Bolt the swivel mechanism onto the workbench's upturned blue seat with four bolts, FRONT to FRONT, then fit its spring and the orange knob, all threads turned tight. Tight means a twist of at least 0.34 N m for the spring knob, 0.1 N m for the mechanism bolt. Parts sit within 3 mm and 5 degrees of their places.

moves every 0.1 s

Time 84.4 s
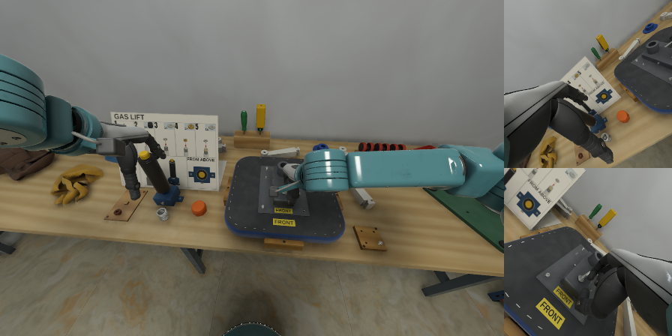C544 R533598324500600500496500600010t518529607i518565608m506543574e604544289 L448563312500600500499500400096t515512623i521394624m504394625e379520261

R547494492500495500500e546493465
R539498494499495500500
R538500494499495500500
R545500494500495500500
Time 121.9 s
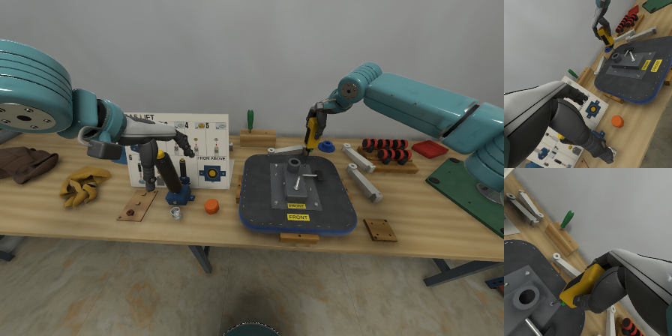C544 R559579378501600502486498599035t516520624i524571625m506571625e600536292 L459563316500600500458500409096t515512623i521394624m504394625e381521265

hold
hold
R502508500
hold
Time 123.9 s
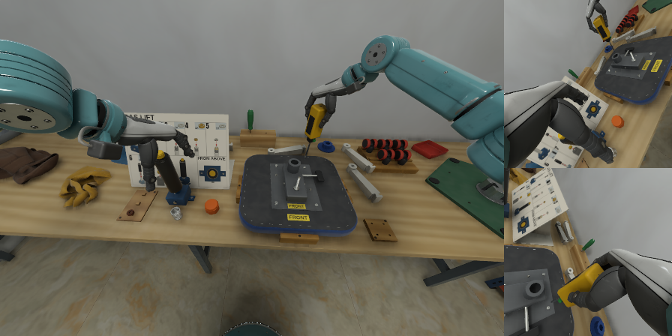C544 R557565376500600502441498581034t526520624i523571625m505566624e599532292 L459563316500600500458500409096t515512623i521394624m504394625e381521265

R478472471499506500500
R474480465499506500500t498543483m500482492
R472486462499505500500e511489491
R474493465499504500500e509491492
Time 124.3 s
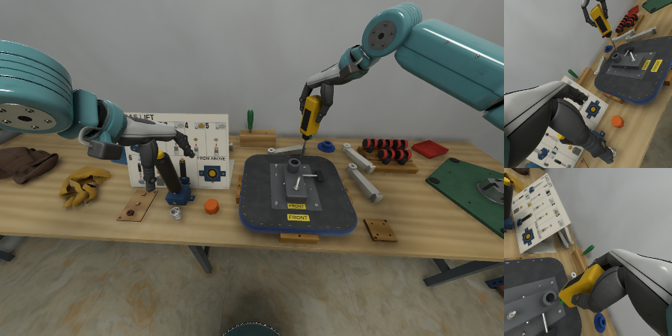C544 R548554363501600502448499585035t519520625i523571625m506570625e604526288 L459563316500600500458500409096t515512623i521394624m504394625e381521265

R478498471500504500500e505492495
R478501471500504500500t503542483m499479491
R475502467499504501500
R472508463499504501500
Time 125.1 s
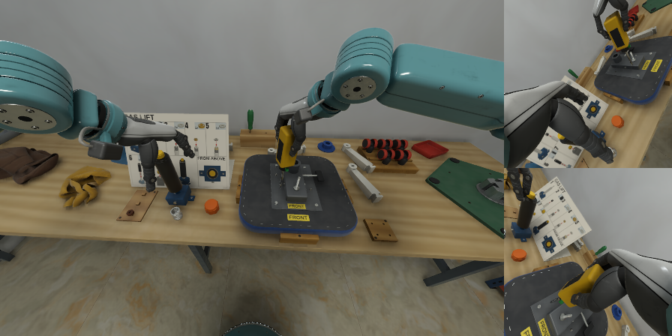C544 R526564335501600502460499592035t520520625i522571625m505569625e604526288 L459563316500600500458500409096t515512623i521394624m504394625e381521265

R493528491499503500500e499510503
R498517497e500505501
R499508499
R500502500
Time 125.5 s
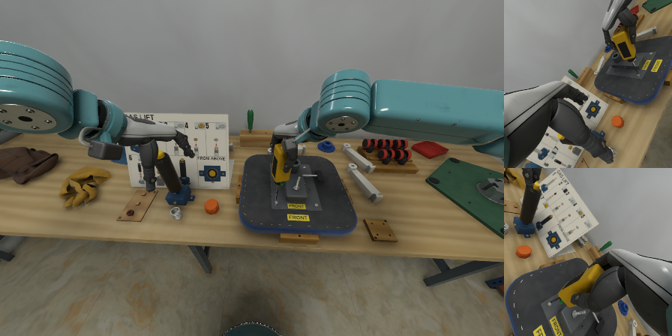C544 R524573332501600501463499593035t520520625i522571625m505569625e604529288 L459563316500600500458500409096t515512623i521394624m504394625e381521265

Rt503542483
hold
hold
hold
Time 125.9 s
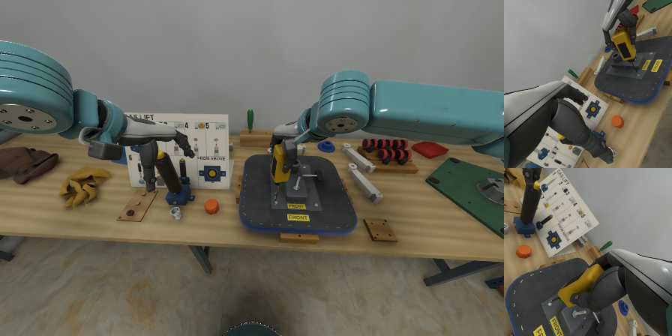C544 R524573332501600501463499593035t522520625i522571625m505569625e604529289 L459563316500600500458500409096t515512623i521394624m504394625e381521265

hold
R501500500501501500500
R502501499501501499500
R502503499501500499500
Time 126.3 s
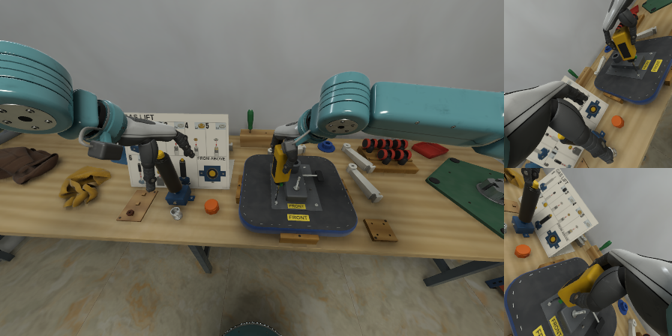C544 R525573332501600502463499593035t522520625i522571625m505568625e604529288 L459563316500600500458500409096t515512623i521394624m504394625e381521265

R500505500
R500507500
R499509499
R500509500
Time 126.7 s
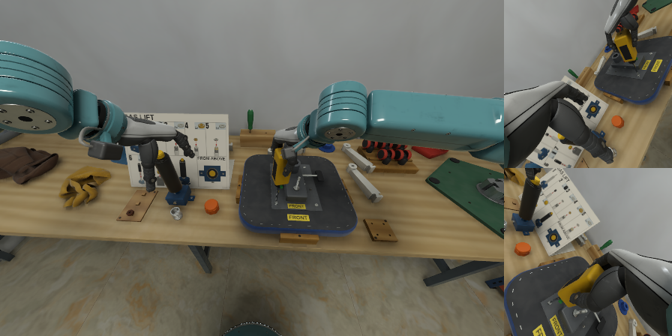C544 R525576332502600502463498593035t522520625i522571625m505568625e604531288 L459563316500600500458500409096t515512623i521394624m504394625e381521265

R500509500
hold
R501508500
R501508500
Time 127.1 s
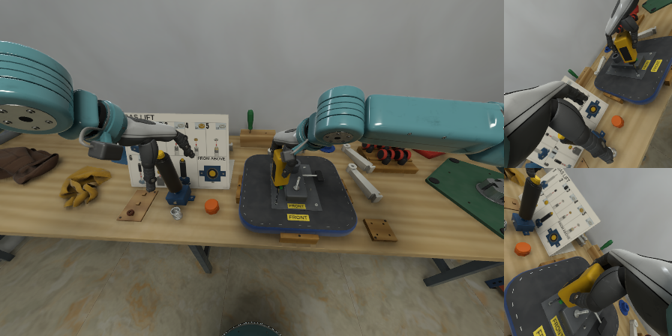C544 R524577333501600503463498593035t523520624i522571625m505568625e604531289 L459564316500600500458500409096t515512623i521394624m504394625e381521265

hold
hold
hold
hold
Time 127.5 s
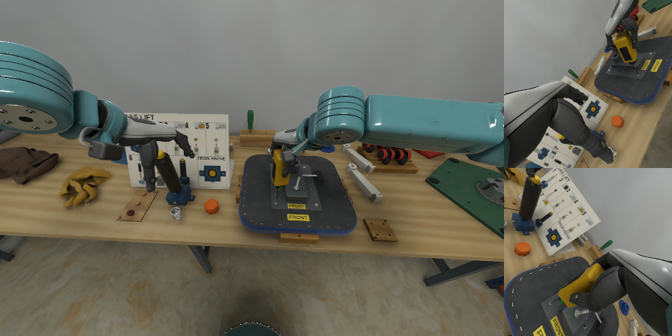C544 R524577333501600503463498593035t523520624i522571625m505568625e604531289 L459564316500600500458500409096t515512623i521394624m504394625e381521265

hold
hold
hold
hold
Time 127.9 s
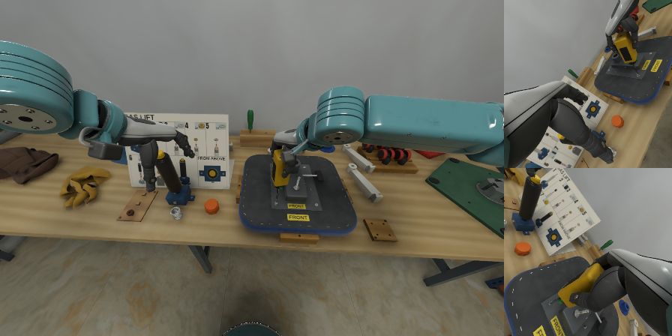C544 R524578333501600503463498593035t523520624i522571625m505568625e604532289 L459563316500600500458500409096t515512623i521394624m504394625e381521265

hold
hold
Rt499542484m500481491
hold
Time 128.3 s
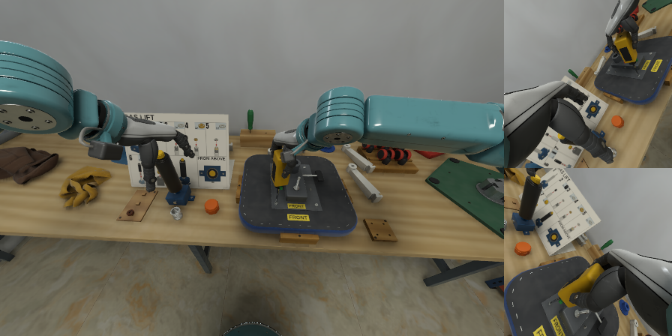C544 R524578332501600503463498593035t523520624i522571625m505568625e604532289 L459563316500600500458500409096t515512623i521394624m504394625e381521265

hold
R501507500
hold
hold
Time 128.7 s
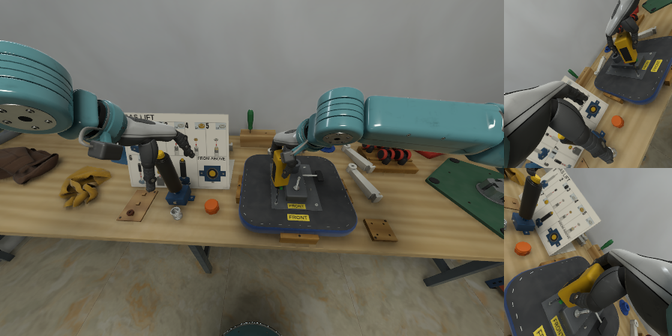C544 R525578333501600503463498593035t523520625i522571625m505568625e604532289 L459563316500600500458500409096t515512623i521394624m504394625e381521265

hold
R501507499
hold
hold
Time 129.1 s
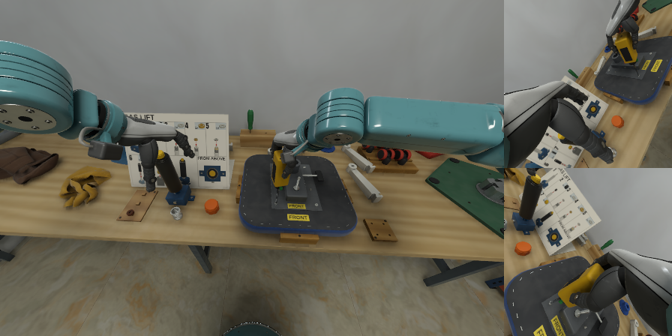C544 R525578332501600503463498593035t523520625i522571625m505568625e604532289 L459563316500600500458500409096t515512623i521394624m504394625e381521265

R500507500
hold
R501507500
hold
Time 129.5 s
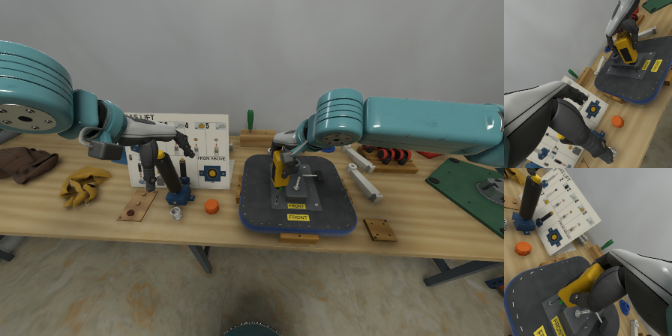C544 R524578332501600503463498593035t523520625i522571625m505568625e604532289 L459563316500600500458500409096t515512623i521394624m504394625e381521265

R501507500
hold
hold
R501508499
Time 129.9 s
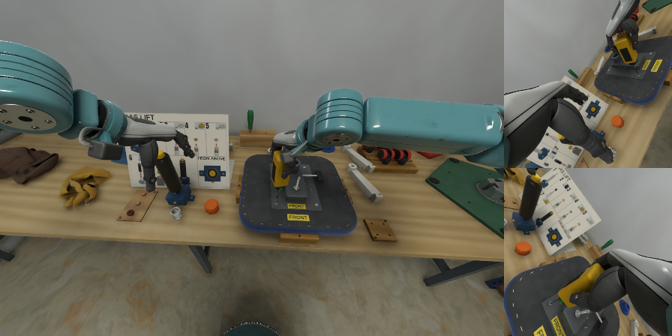C544 R524578333501600503463498593035t523520625i522571625m505568625e604532289 L459563316500600500458500409096t515512623i521394624m504394625e381521265

hold
Rt498542484
hold
hold
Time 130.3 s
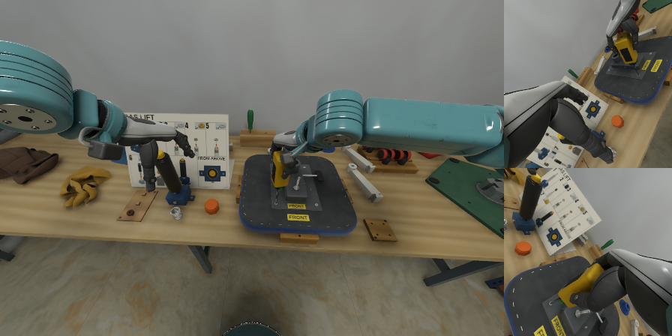C544 R524579332501600503463498593035t522520625i522571625m505568625e604532289 L459563316500600500458500409096t515512623i521394624m504394625e381521265

R501508500
hold
hold
hold
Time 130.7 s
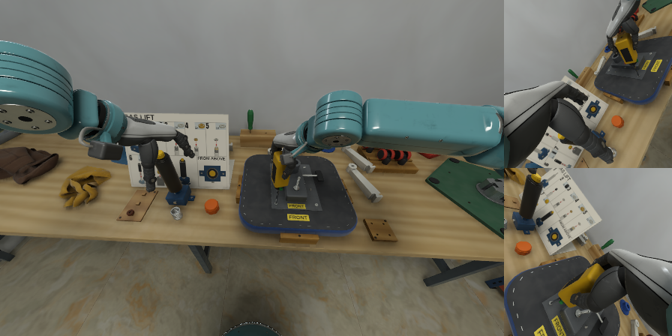C544 R524579332501600503463498593035t520520625i522571625m505569625e604532289 L459563316500600500458500409096t515512623i521394624m504394625e381521265

hold
hold
Rt505542483i499478493m500478490
hold
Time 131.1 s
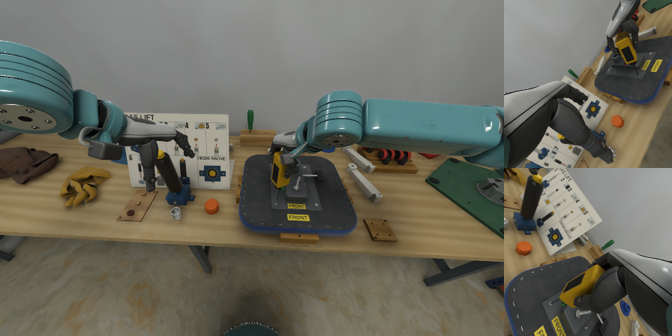C544 R524579332501600503462498593035t512520624i524569625m506571625e604532289 L459563316500600500458500409096t515512623i521394624m504394625e381521265

Rt512542483
Rt516543483i496481494m497476489
Rt521544483m496475489
R503507501t523544482
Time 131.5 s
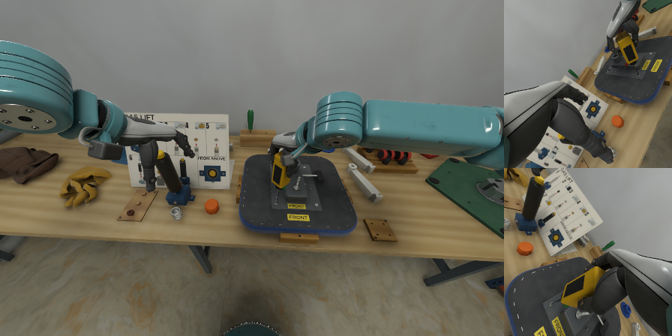C544 R524579332501600503461497592034t506520624i525567625m508572625e604533289 L459563316500600500458500409096t515512623i521394624m504394625e381521265

Rt525544481
hold
hold
hold
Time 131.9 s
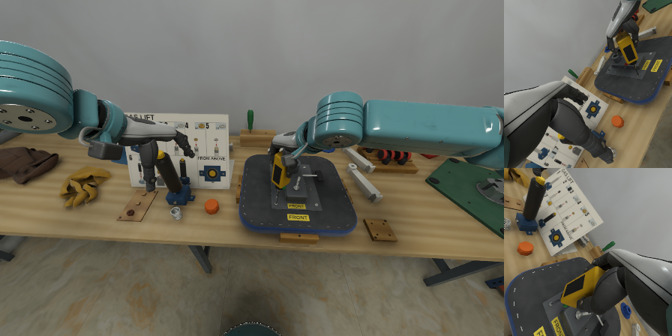C544 R524579332501600503460497592035t508519624i524567625m506572625e604533289 L459563316500600500458500409096t515512623i521394624m504394625e381521265

hold
R503501500499498499500
R503495501499492499500
R502493501500489500500
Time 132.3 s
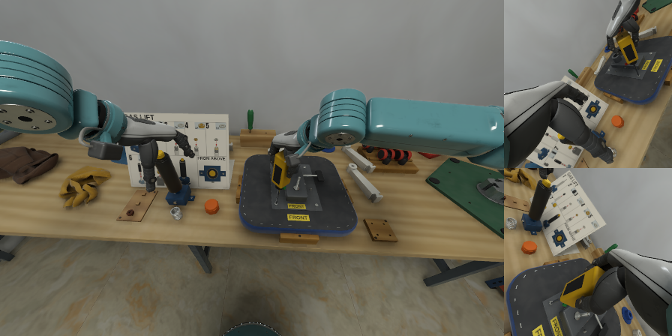C544 R524579332502600502453499588036t511519624i524568625m506571625e606532288 L459564316500600500458500409096t515512623i521394624m504394625e381521265

R501493500500489500500t520545481i497480493
R500492500500489500500
R500489501500489500500
R500479507501496500500t515545481m500478490e500488499
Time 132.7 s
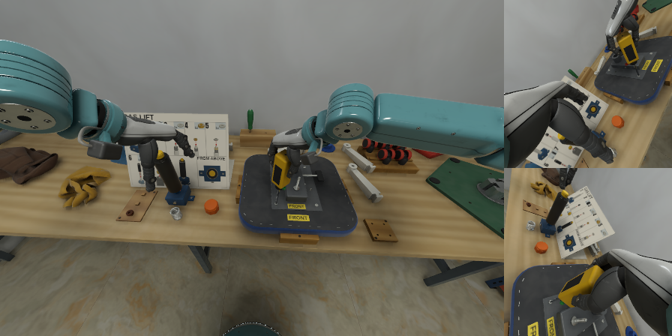C544 R525578332502600502438499579036t518519625i524569625m505569625e608533286 L459563315500600500458500409096t515512623i521394624m504394625e381521264

R501469516501505500500t501544482m501481492
R502468531501511500500
R504476543501514501500
R506487545499513500500
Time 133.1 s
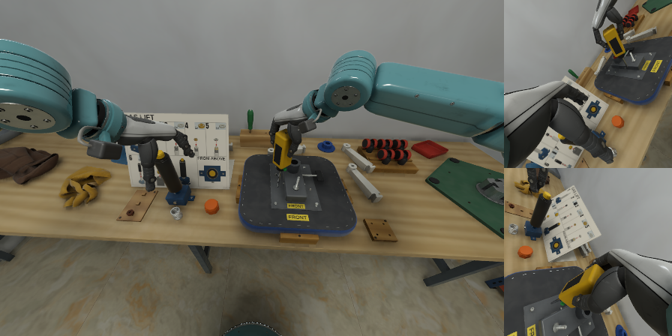C544 R525569342501600503443498582035t517519624i524570625m507570625e603528289 L459563316500600500458500409096t515512623i521394624m504394625e381521265

R506497543499512499500 L500501501500500500500
R504504538500511499500e480498510 L500500500
R504507536500510499500
R505505542500511500500
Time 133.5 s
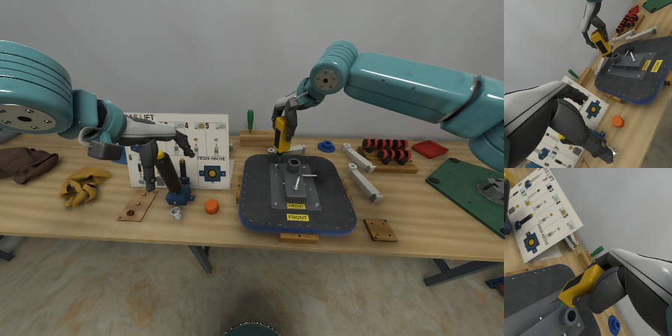C544 R527568359502600502457499590035t516519624i524570625m507570625e594528293 L459563316500600500458500409096t515512623i521394624m504394625e381521265

R506507547500512500500
R505510541501511499500
R503513529501508499500
R502510515501505499500
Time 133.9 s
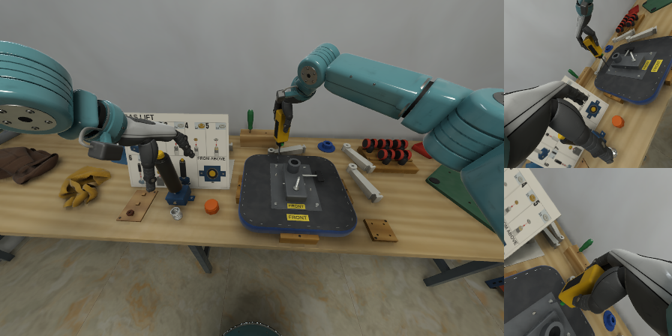C544 R530571378502600502473499596035t516519624i524570625m507570625e582530298 L459564316500600500458500409096t515512623i521394624m504394625e381521265

R501505506500502500500
Rt505544483
hold
hold
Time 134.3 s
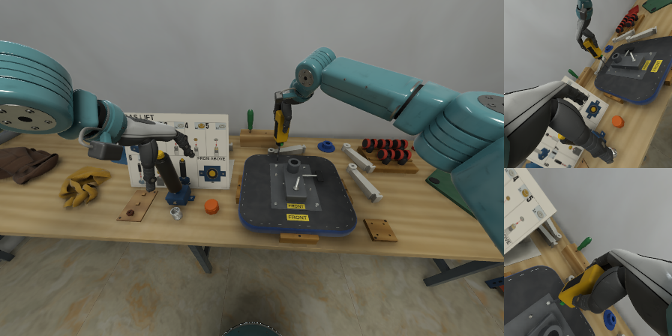C544 R530572379502600502474499597035t517519625i524570625m507570625e581531298 L459563316500600500458500409096t515512623i521394624m504394625e381521265

hold
hold
R499501500501500499500
R497502500
R497505500
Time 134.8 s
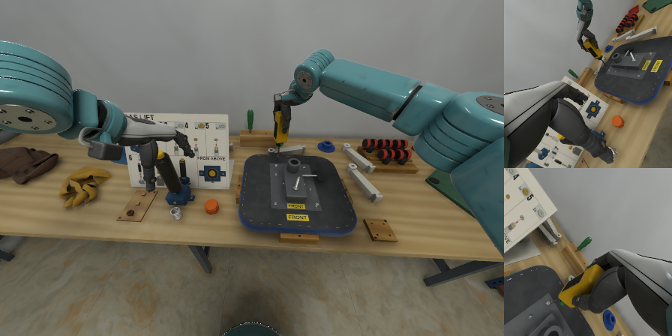C544 R530573380503600503474498597035t517519625i524570625m507570625e581531299 L459563316500600500458500409096t515512623i521394624m504394625e381521265

R499507500
R500509500
R500508500
R500509500
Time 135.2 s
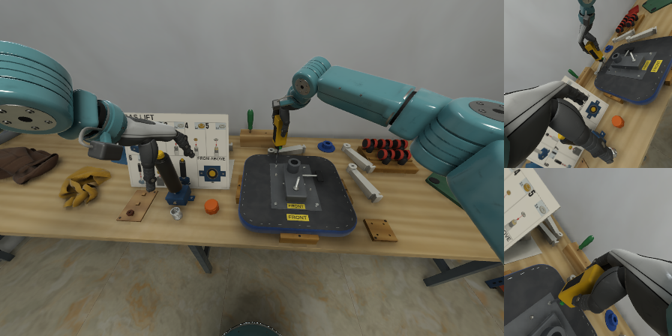C544 R529577380503600503474498597035t517519625i524570625m507570625e581533299 L459563316500600500458500409096t515512623i521394624m504394625e381521265

R500509500e501502500
R500509500e500501500
R501509500
hold
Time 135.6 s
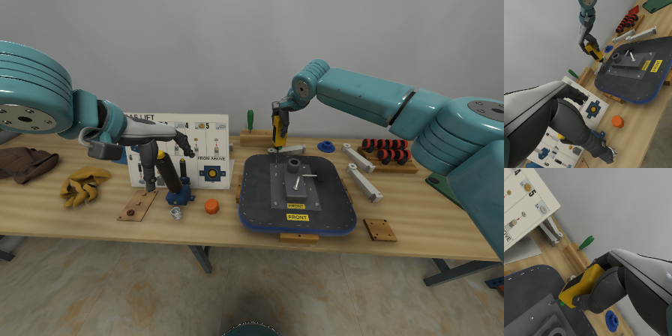C544 R529577380503600503474497597035t517519624i524570625m507570625e581533299 L459563316500600500458500409096t515512623i521394624m504394625e381521265

hold
R501509500
hold
R501509500
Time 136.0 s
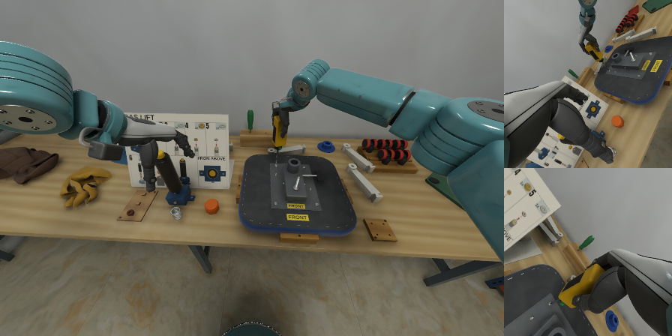C544 R529577380503600503474497597035t517519624i524570625m507570625e581533299 L459564316500600500458500409096t515512623i521394624m504394625e381521265

hold
hold
hold
hold
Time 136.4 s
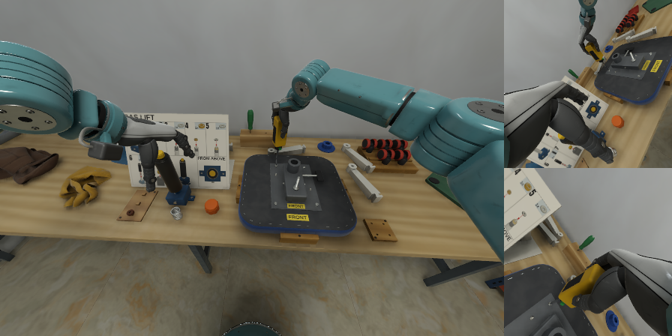C544 R529578380503600503474498597035t517519624i524570625m507570625e581533299 L459563316500600500458500409096t515512623i521394624m504394625e381521265

hold
hold
Rt505544483
hold
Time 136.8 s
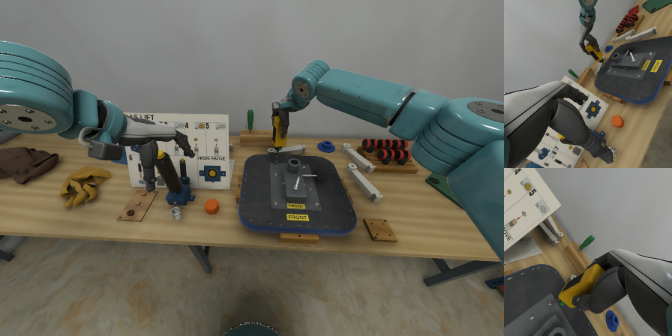C544 R529578380503600503474498597035t517519624i524570625m507570625e581533299 L459563316500600500458500409096t515512623i521394624m504394625e381521265

hold
hold
hold
hold
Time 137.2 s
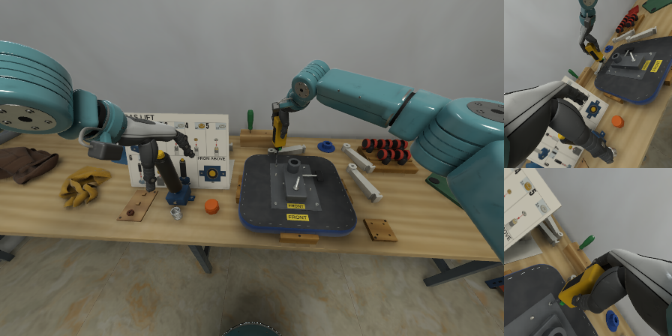C544 R529578380503600503474498597035t518519624i524570625m507570625e581533299 L459563316500600500458500409096t515512623i521394624m504394625e381521265

R501508500
hold
hold
R501508500
